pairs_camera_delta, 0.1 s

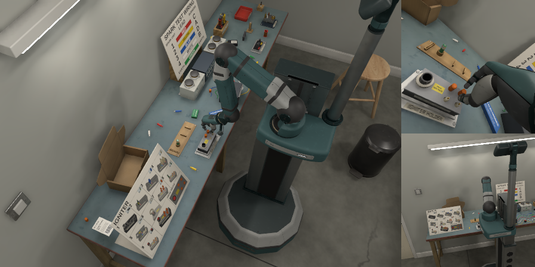R 40 -20 1892, -3 55 84, -83 -48 28, 9, tips 16 29 125, 16 64 126, 7 44 65. Base. Camera 1614, 0 -57 -82

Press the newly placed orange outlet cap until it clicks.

rotation rx=-0.1 ry=-0.1 rz=+0.0 grip=+2 thumb thumb_x=-1 thumb_y=-2 thumb_z=+0 index index_x=-1 index_y=+3 index_z=+0 middle middle_x=+0 middle_y=-1 middle_z=+4
